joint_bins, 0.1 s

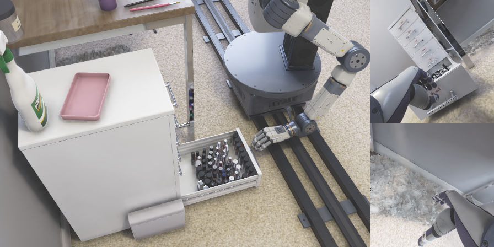R joints 74 38 -91 99 -139 67 -108, 610 -133 341, 0 0 -100, 100 0 0, 96, tips 15 -12 123, 21 106 124, 4 106 125, -13 107 122, -28 104 102. L joints -62 7 16 89 13 44 12, 112 403 125, 60 17 -78, -75 -21 -62, 17, tips 15 -31 124, 21 -62 125, 4 -63 125, -12 -64 122, -27 -66 109. Torso joints 165. Base. Camera 397 1309 1376, 1 -64 -77, -100 2 -3

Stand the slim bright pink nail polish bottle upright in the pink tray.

128 128 128 128 128 128 128 255 128 128 128 128 128 128 128 128 128 128 128 128 128 128 128 126 116 142 145 92 110 161 44 128 128 128 128 128 128 128 128 128 128 128 128 128 128 128 128 128 128 128
